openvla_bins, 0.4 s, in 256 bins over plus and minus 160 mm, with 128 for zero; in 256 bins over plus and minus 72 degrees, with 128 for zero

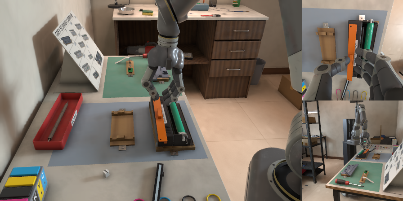R 35 -19 864, -8 86 50, 99 2 12, 13, tips 0 -19 175, 30 16 178, 0 16 177, -30 17 177. Camera 547, 2 -86 -51

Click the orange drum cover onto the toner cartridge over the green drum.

121 128 124 128 131 124 15 128 129 128 128 128 128 128 128 129 128 128 129
